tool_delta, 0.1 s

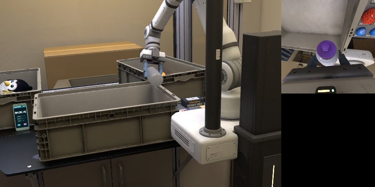R 41 356 1480, -4 80 -60, 94 24 26, 59. Base. Camera 626, -1 28 96, 100 5 0

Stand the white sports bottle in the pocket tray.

R510514484503513485490 B500500500
